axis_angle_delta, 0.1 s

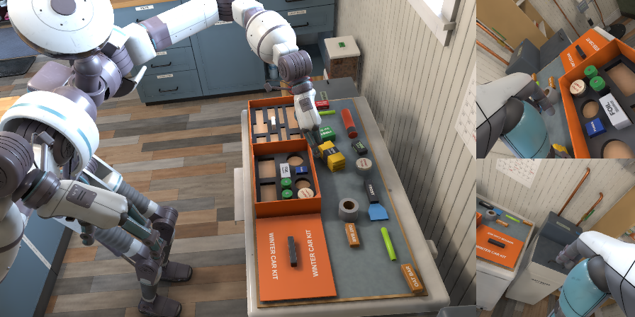R 426 -503 418, 0 -1 -100, 100 0 0, 119, tips 21 -14 152, 30 130 154, 6 130 155. L 744 93 137, 18 2 -98, -35 94 -4, 48, tips 21 -11 154, 22 -105 155, 8 -54 93. Base. Camera 801 -865 1018, -22 69 -69, 97 19 -13

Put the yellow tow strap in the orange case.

right position: 0.0 0.0 -0.1; rotation: -0.06 1.00 0.06 0.1; thumb: 0.0 0.0 0.0; index: 0.0 0.0 0.0
left position: 3.2 2.5 -2.0; rotation: -0.11 0.67 0.73 7.3; gripper: 6.2; thumb: 0.0 1.1 0.0; index: 0.0 -1.1 0.0; middle: 0.0 0.0 0.0
base: 0.0 0.0 0.0
